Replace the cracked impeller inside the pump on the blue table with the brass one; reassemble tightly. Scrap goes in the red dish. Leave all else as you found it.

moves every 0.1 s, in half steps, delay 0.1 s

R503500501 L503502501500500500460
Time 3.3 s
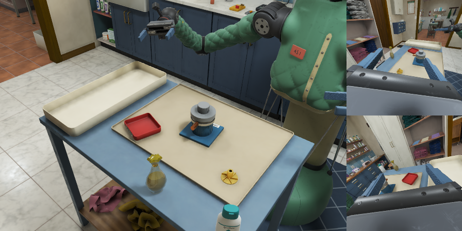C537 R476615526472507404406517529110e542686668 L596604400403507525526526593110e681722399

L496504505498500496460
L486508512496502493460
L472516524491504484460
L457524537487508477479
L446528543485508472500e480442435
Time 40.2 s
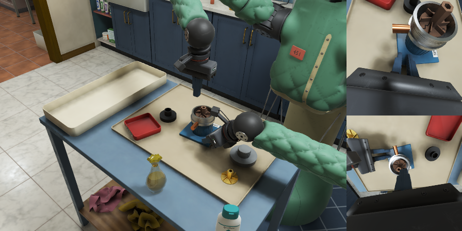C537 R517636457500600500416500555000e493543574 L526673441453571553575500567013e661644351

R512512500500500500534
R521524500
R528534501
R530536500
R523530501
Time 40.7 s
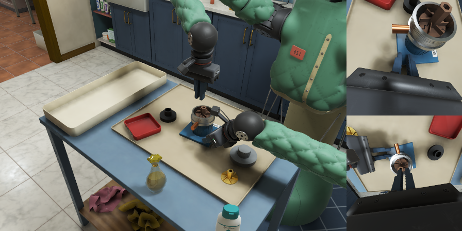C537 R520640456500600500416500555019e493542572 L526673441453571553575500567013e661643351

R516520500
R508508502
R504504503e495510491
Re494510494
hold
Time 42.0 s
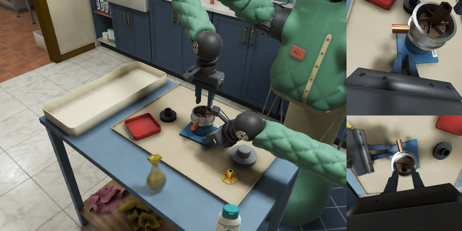C537 R524647456500600500416500555034e493544569 L526673441453571553575500567013e661643351

R503528501 L502510504
R501520502 L502514504
R501510502
hold
hold
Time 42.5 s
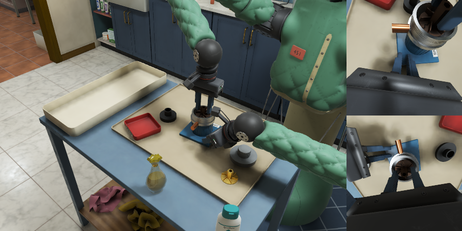C537 R524652456500600501416499555034e491546566 L526673441452570553575500567013e662644351

R500500500498500501466
hold
R501500502
hold
hold
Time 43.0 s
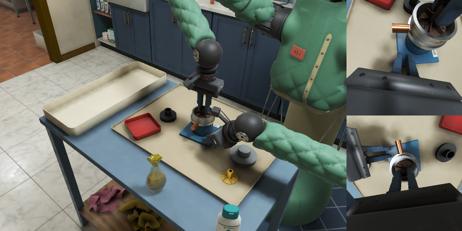C537 R524652456499600500416499555016e491546566 L526673441452570553575500567013e662644351

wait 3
R501492502
R501482502
R501474502
R501464502
R503454501e505492509
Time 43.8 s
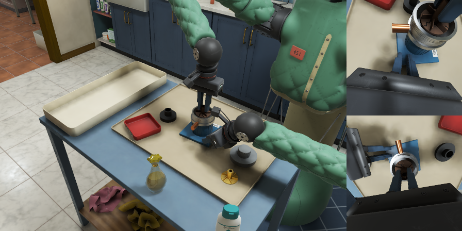C537 R524650456499600500416500555016e492545567 L526673441452570553575500567013e662644351

R498446501e505492513 L502512504
R477444504e503496521 L502500504
R451446506e499500528 L501482502499500498523
R421462509e491514533 L503464494498496496500
R400488514e483526528 L506456485499490494500
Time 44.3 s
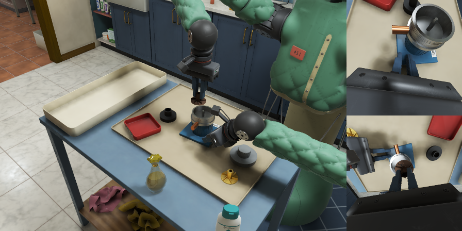C537 R517636457499600500416500555016e494542574 L526671441453571553574500567017e661643351

R387504514e479536523 L507466480498480488500
R388512512e481536515 L508482477498472483500
R394530510e480540504 L510490472498468480500
R400548509e477544496 L512492468498468480500
R407566510e474548489 L513492465497466479500
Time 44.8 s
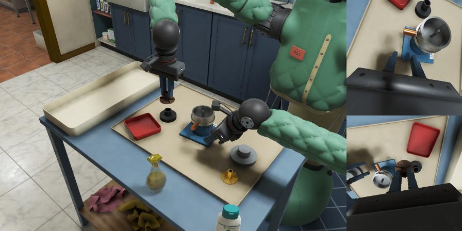C537 R489640460500600500416500555016e489550581 L528664434452578541558492581036e662635349

R415574508e475548484 L514496467497468479500
R422582508e475550479 L514494467497468479500
R433582507e478550480 L514496467497468481500
R455582506e479546475 L513494465497466481500
R477578504e483542473 L514498467497466479500
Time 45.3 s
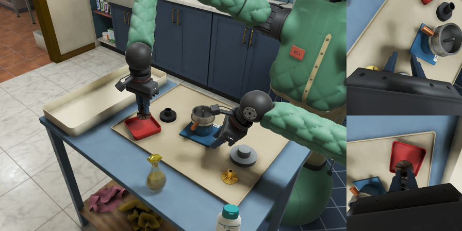C537 R468659462500600500416500555016e484561581 L531663426457586526530486594036e663627348

R496562500 L515498469497468479500
R500548500 L517500468497468479500
R503530501 L517498468497468481500
R503520501 L515500469497468481500
L515502469498468480500
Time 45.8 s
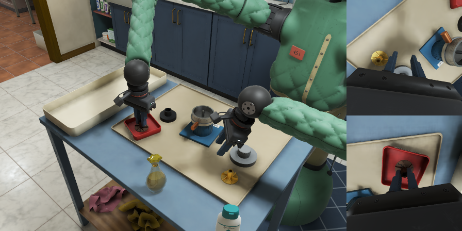C537 R467672462499600500416499555016e481567578 L534662417468594513499485599036e661621348

R503508501 L517502468497468479500
L517502468497468479500
L515504469497468479500
Re497508486 L515504469498468480500e483482502
L516504471498468480500
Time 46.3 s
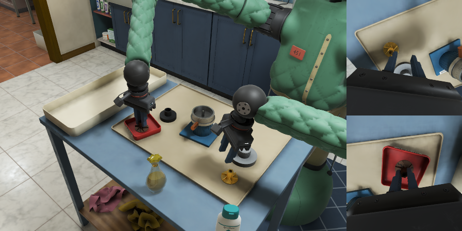C537 R467672462500600500416500555016e481568578 L538662409483598505468490594036e659617348

L516504471497470481500
L513506474498472483500
L512504480498478488500
L510502485499484489500
L508500489498488492500
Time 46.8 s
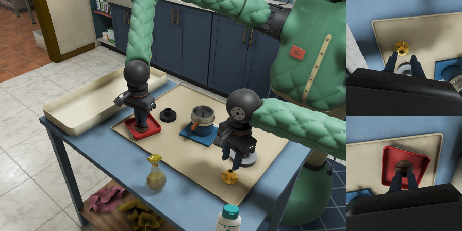C537 R467672462500600500416500554016e481568578 L541663402497600500446498584036e657614348

L506502494499492494500
L504502498
hold
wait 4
L503516501500498500500
L503532501
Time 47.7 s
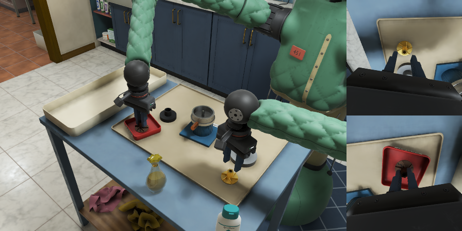C537 R467672461499600500416500555016e481568578 L542663401500600500442500581036e656613348

L501546502501496502500
L501546502499496503500
L501540502500496500500
L501526502500498500500
L501514502
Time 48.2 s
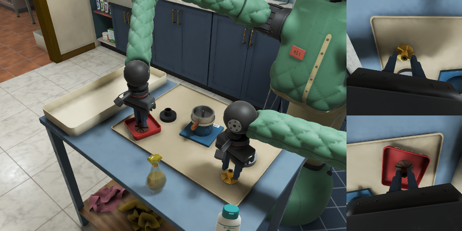C537 R467672461499600500416500555016e481568578 L542673401500600500440500580036e656618348

L503506501
hold
R501508502500502500524 L502500499500500500464
hold
hold
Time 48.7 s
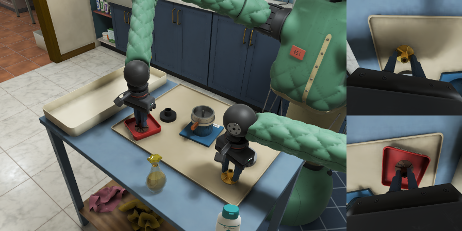C537 R467672461499600500417500555016e481568578 L542675401500600500439500579036e656619349

hold
hold
hold
hold
hold
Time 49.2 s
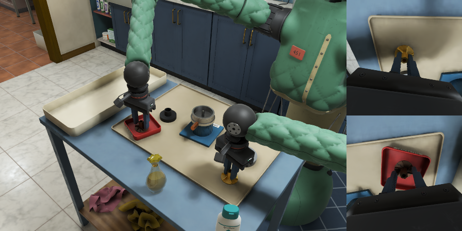C537 R467673462499600500417500555040e481568577 L541675401500600500439500579016e656619348

hold
R503484501 L501484502
R503464501e501496490 L502466504e491480500
R504438503e505486502 L500442512500498500500
R508426507498500501500e508478511 L495426523500496500500
R530434522489500508500e512474543 L487420546500492500500
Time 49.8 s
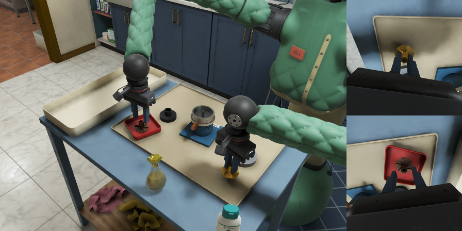C537 R467665462499600500417500555040e482566579 L541666403500600500439500579016e656615348

R555460538478502514506e514482572 L479426566500486500500
R569484551471502518500e514494593 L475434582500484500500
R572496552470502521500e513504591 L471438589500484500500
R567512548470502521500 L470452592500484500500
R561522540473502517500 L470466594500484500500
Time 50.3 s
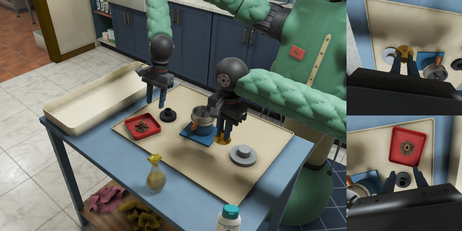C537 R481657472485597479418499557046e486561600 L535648421500600500429500571016e643606352

R550528532478502514500 L468480600500484500500
R539528524483502511500 L468490600500484500500
R528522517489500508500 L471496596501484502500
R519514510491500505500 L476500584501486502500
L481506570500488500500
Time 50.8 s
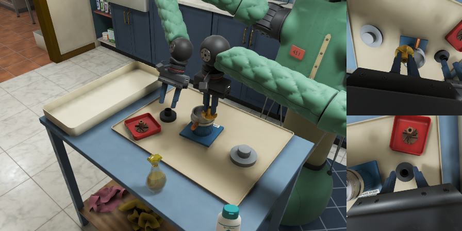C537 R491663479474590464418499558046e488566614 L527644446500600500420500560016e622602361

R505502502 L485512552500492500500e454498528
L491516533501494502500
L495514516501496502500
hold
L504502503
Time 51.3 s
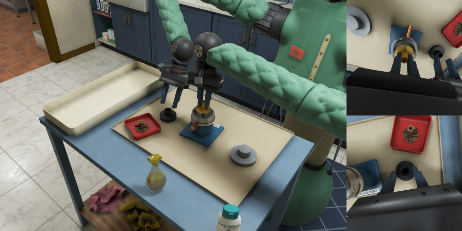C537 R492663479474589463418500558046e488567615 L523647456500600500416500555016e613601367

L503500501
hold
hold
hold
R504502498 L504500498
L505500497
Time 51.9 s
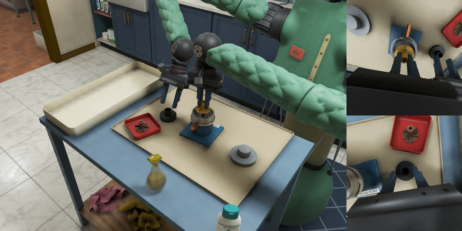C537 R492663479474589463418500558046e488567615 L523648456500600500416500555016e612602367

hold
hold
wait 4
L503502501
L503506501
L503510501
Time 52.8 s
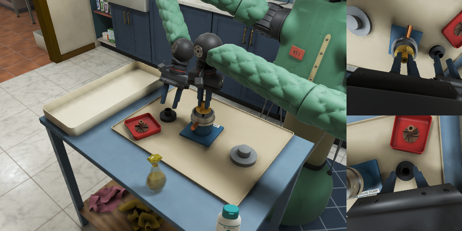C537 R492664479474589463418500558046e488567615 L524648456500600500416500555016e613602367

L503512501
L503512501
L503512501
L503512501
L502514499
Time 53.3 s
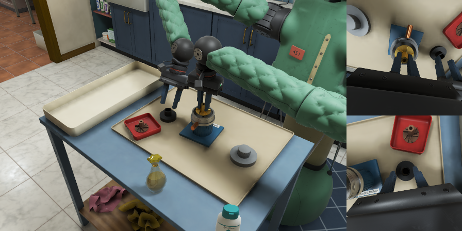C537 R492664479474589463418500558046e488567615 L524650456500600500416500555016e613603367

L502516499
L502520499
L502520499
L502520499
L502520499500498500500
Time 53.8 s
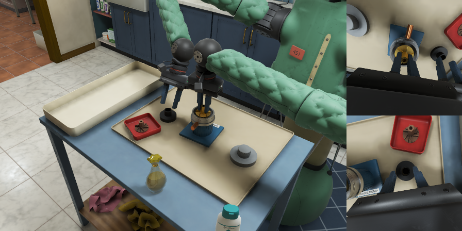C537 R492664479474589463418500558046e488567614 L524652456500600500417500555016e612605367

L504520498
L502520499500500500500
L502520499
L502520499
L502520499
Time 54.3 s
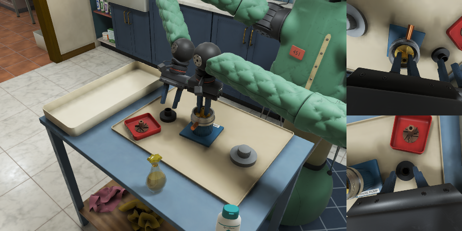C537 R492664479474589463418500558046e488567614 L524655456500600500416500555016e612606367

L504520498
L504526498
L504530498
L502536499
L502540499
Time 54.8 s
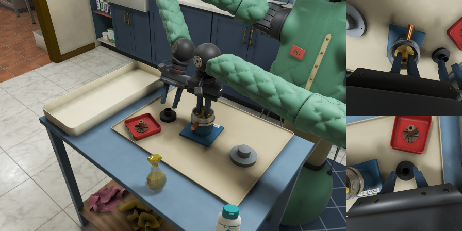C537 R492663479474589463418500558046e488567614 L524656456500600500416500555016e612607367

L504542498
L504544498
hold
hold
R501512497 L504538498
R502524499e498492483 L504534498
